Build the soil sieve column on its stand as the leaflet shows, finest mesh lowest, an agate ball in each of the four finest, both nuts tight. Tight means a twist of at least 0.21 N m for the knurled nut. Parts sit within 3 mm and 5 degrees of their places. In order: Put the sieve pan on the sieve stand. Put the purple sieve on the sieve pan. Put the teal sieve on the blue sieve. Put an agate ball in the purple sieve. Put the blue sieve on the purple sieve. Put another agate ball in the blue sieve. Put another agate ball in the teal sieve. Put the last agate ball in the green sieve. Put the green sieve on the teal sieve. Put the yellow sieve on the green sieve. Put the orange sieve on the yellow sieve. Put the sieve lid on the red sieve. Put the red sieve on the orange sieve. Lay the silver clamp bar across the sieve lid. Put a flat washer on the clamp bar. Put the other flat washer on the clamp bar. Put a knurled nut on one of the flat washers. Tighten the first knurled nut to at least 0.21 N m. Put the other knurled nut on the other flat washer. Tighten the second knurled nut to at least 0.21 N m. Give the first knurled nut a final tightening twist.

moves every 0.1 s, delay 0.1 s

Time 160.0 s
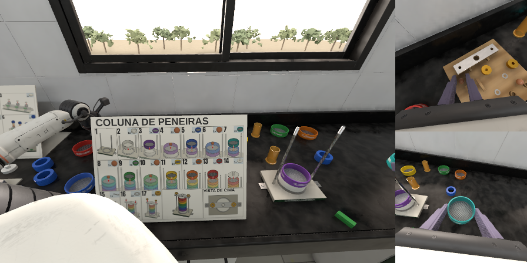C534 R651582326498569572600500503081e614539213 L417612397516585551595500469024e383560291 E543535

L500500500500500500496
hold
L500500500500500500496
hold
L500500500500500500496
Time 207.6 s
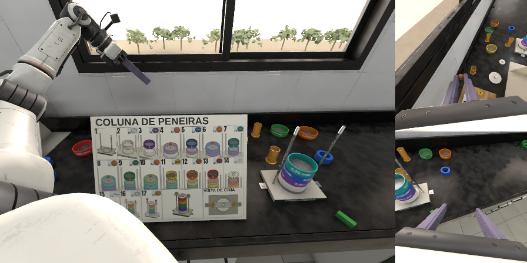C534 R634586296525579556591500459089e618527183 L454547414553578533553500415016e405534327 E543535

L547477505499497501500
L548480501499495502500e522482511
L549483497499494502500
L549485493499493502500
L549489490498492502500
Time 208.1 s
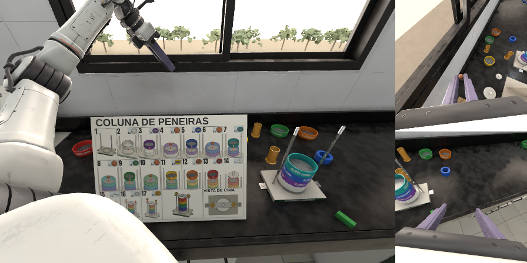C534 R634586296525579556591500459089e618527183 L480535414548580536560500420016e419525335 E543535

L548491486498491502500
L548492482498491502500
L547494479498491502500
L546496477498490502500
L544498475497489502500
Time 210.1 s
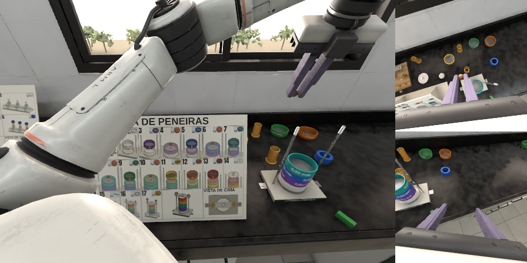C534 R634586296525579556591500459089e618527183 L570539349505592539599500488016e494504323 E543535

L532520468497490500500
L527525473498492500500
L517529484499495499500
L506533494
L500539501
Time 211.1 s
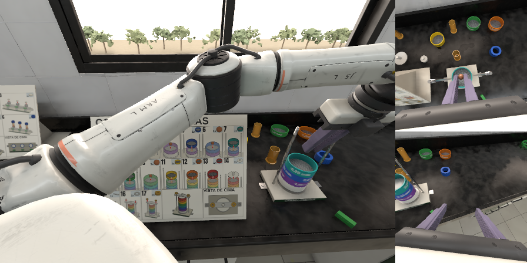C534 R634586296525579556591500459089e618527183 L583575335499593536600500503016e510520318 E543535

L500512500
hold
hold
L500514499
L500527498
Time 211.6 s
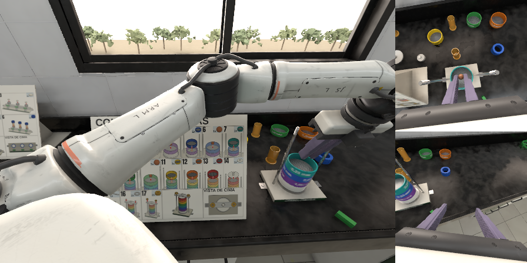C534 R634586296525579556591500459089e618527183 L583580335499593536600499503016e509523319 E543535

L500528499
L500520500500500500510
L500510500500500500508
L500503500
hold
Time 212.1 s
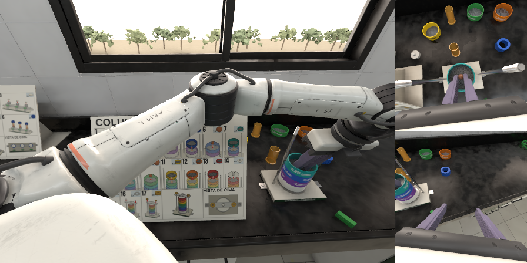C534 R634586296525579556591500459089e618527183 L583591335499593536600500503016e509528320 E543535

hold
hold
hold
hold
L500498500
L500488499
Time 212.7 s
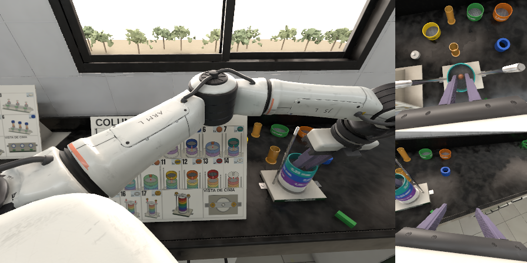C534 R634586296525579556591500459089e618527183 L583591335499593536600500503024e509528321 E543535

L500476498
L500465498
L500459498
L500456497
L500455497
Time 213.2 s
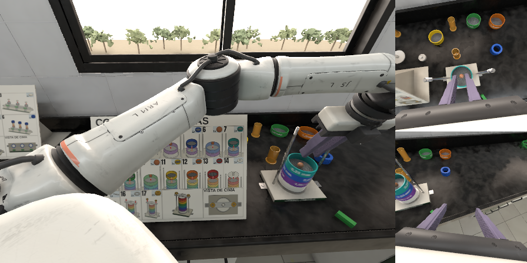C534 R634586296525579556591500459089e618527183 L583574334499593536600500503024e509521318 E543535

L501454498
L500455498
L499454498
L497454501501502500507
L488459507502507500500
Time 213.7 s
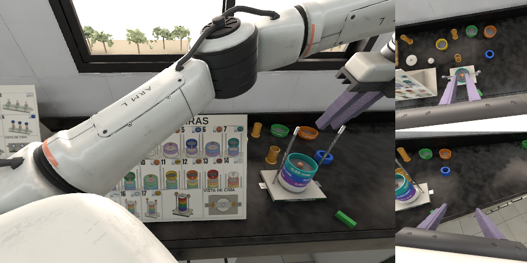C534 R634586296525579556591500459089e618527183 L583549333499593536600500503024e512510310 E543535

L479467515503511500500
L472479522504515500500e460481529
L469491524504517500500e451486534
L467500524503518500500e448496536
L467505525503518499500
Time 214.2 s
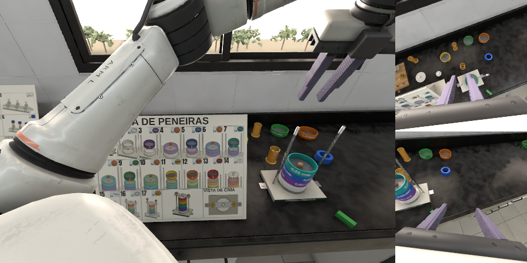C534 R634586296525579556591500459089e618527183 L570537342510591541597500477031e496500319 E543535

L467508525503518499500
L468510525503518499500
L468511525503518499500
L467513524503518498500
L467514523502518498500
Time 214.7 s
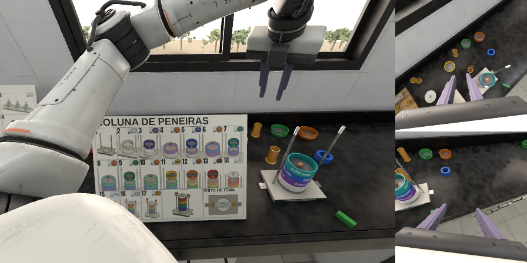C534 R634586296525579556591500459089e618527183 L552542356526588540584500445031e467506336 E543535

L466514523502518498500
L466514523503518498500
L465515522503518498500
L464516520502518498500
L463516518501518497500
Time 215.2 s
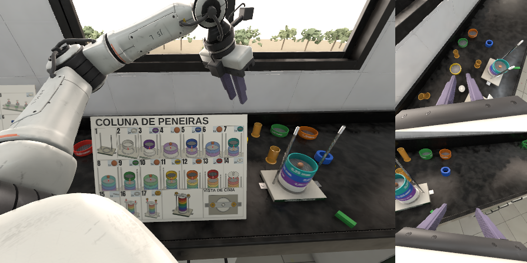C534 R634586296525579556591500459089e618527183 L534550369543584533560500420031e438520340 E543535

L462517517501518497500
L461517516502518497500
L460518514502518497500
L458519511501519497500
L456521507501519497500
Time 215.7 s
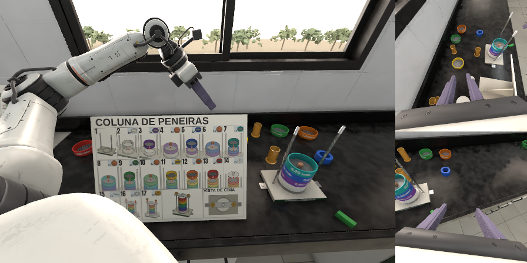C534 R634586296525579556591500459089e618527183 L512559377557580518530500405031e414533333 E543535

L456522504501518498500
L459522500500518499500
L462521496500519500500
L466520494500519500500
L469520493500519500500
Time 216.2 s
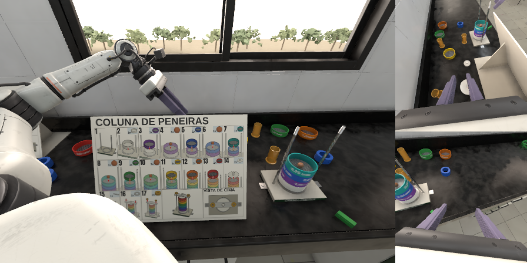C534 R634586296525579556591500459089e618527183 L490570378563578497496500400031e402538325 E543535

L472520492500519501500
L474519492500519502500
L475519491501519502500
L476518490501519502500
L476518489501518502500
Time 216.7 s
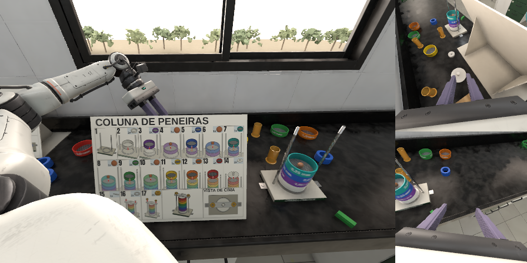C534 R634586296525579556591500459089e618527183 L475581374557579476461500408031e401539324 E543535

L478518489501518502500
L478518489501519502500
L479517489501519502500
L479517489501518502500
L480517488502518502500
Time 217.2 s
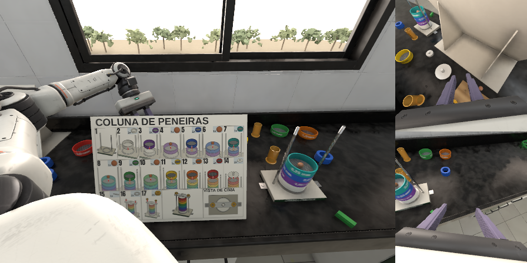C534 R634586296525579556591500459089e618527183 L463591368543581460432501427031e403540326 E543535

L480517488502519502500
L480517488502519502500
L481517488502518502500
L482517488502518502500
L485514490502515501500
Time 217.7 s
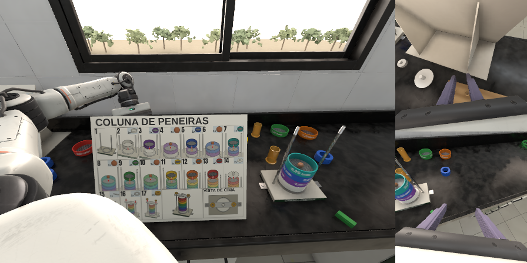C534 R634586296525579556591500459089e618527183 L452600361525584451411500455031e404540326 E543535

L488510492501512501500
L492507494501508501500
L495504497501505501500
L498502499
hold
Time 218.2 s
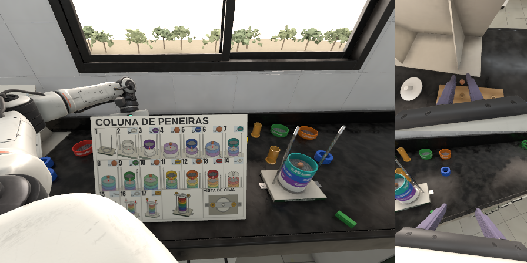C534 R634586296525579556591500459089e618527183 L447604358515585450404500471031e403541325 E543535

hold
L500500500
L500502500500500500496
L500512499
L501522499
L501523499
L500518500
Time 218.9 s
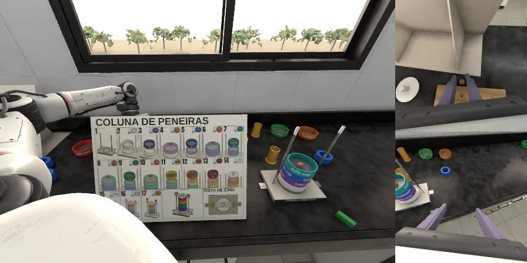C534 R634586296525579556591500459089e618527183 L447609358515585449404500471027e403541326 E543535

L500510500
hold
hold
L500500501500500500496
hold
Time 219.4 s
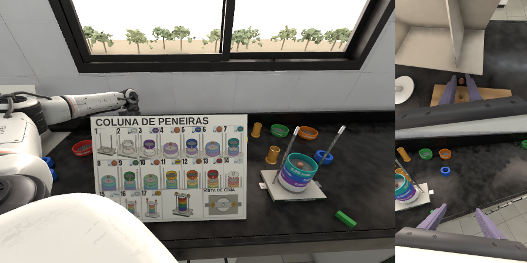C534 R634586296525579556591500459089e618527183 L447614358515585449404500471027e404542326 E543535

L500500500500500500496
hold
L500500500500500500496
hold
L500500500500500500496
hold
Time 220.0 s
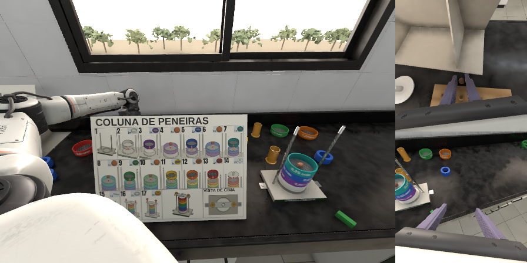C534 R634586296525579556591500459089e618527183 L447614358515585449404500471023e404542326 E543535

L500500500500500500496
hold
L500500500500500500496
hold
L500500500500500500496
hold
L500500500500500500496
L500500500500500500505
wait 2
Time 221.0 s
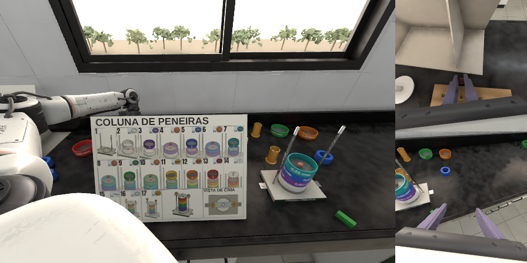C534 R634586296525579556591500459089e618527183 L447614358515585449404500471016e404542326 E543535

L500488500
L500476500
L501474502500498500500
L504479504500495500500
L509485510500489500500
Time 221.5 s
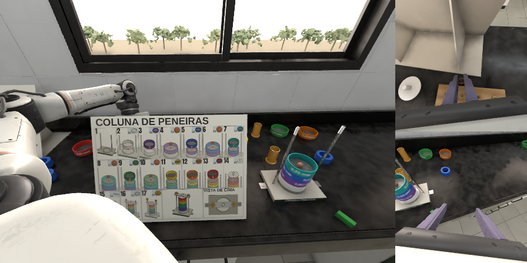C534 R634586296525579556591500459089e618527183 L448604359517585450405500467016e403541325 E543535

L513489515500484500500
L515493517501482500500
L516495518502482501500
L517495518501481501500
L518494518501481500500
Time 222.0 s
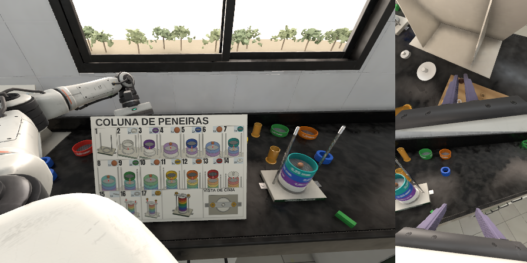C534 R634586296525579556591500459089e618527183 L455600367529586458419500442016e404540326 E543535

L520490519501481500500
L524483520501481500500
L529474521500483500500
L533465520500485499500
L533460517500489499500
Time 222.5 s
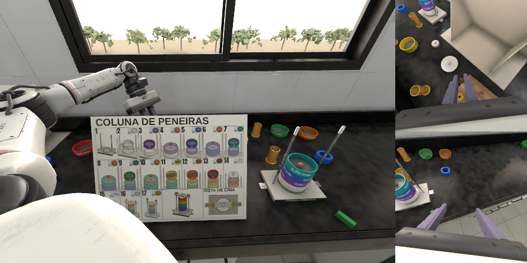C534 R634586296525579556591500459089e618527183 L471588378543586472445500416016e409540330 E543535

L532457514499493499500
L532456510499495499500e526487515
L532456507500495499500
L532455502500494498500
L533456498500493498500
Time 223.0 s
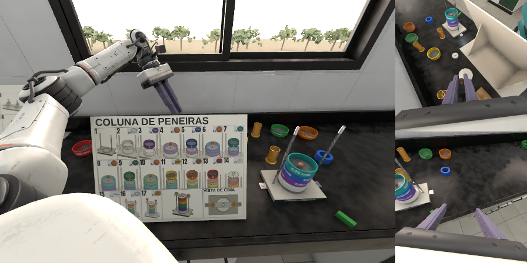C534 R634586296525579556591500459089e618527183 L486567383547585476455500411016e419535336 E543535

L533457495500493499500
L533457492500493500500
L533458490500492500500
L531461489500492500500
L523471490500494500500
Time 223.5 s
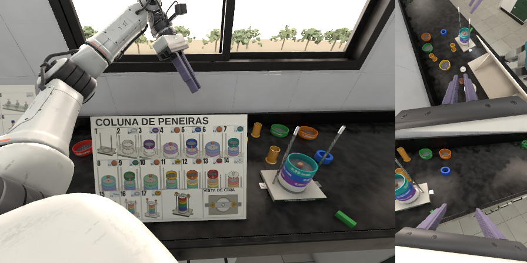C534 R634586296525579556591500459089e618527183 L504543379550585483468500405016e430527340 E543535

L515481493500496500500
L508491496
L502497499
L500500500
hold
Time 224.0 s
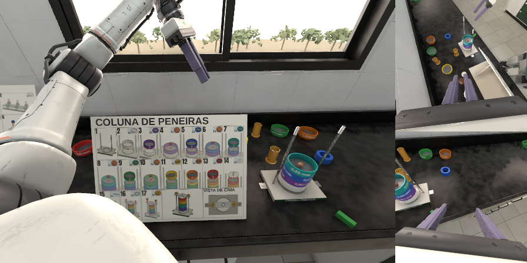C534 R634586296525579556591500459089e618527183 L510536376551585486473500404016e435522340 E543535

B500500499
B500500494
B500500484
B500500473
R501501499 L502500499 B500500462
B500500452
